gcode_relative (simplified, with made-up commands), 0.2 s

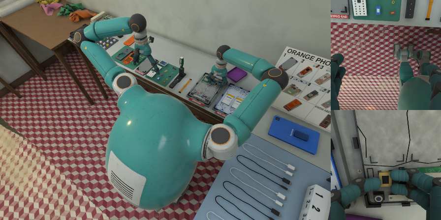R 538 -23 5, 0 0 -100, 0 100 0, 12, tips 0 -15 130, 12 14 131, -12 14 131. L 277 279 199, 0 0 -100, 0 -100 0, 126, tips 0 75 145, 12 -74 147, -12 -74 147. Base. Camera -213 -258 827, 42 38 -82, 59 -80 -6

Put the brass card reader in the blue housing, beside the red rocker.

T1 G91 G1 X-0.1 Y-0.1 Z5.6 A0.0 B0.0 C0.0 S0.0
